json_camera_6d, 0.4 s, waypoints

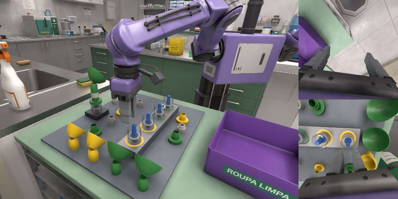R -61 48 465, -3 90 43, -29 41 -87, 25. L 590 -127 511, -4 90 44, 98 -6 20, 94. Base. Camera 371, 4 -90 -44
{"right": {"position": [-0.061, 0.048, 0.465], "rotation": [0.956, 0.152, -0.249, -0.290, 0.407, -0.866], "gripper": 0.025}, "left": {"position": [0.590, -0.127, 0.511], "rotation": [-0.200, -0.437, 0.877, 0.979, -0.055, 0.195], "gripper": 0.094}, "base": [0.000, 0.000, 0.000]}

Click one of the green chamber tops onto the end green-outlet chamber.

{"right": {"position": [-0.161, 0.027, 0.503], "rotation": [0.982, -0.050, 0.182, 0.186, 0.437, -0.880], "gripper": 0.042}, "left": {"position": [0.589, -0.128, 0.511], "rotation": [-0.200, -0.437, 0.877, 0.979, -0.056, 0.195], "gripper": 0.094}, "base": [0.000, 0.000, 0.000]}
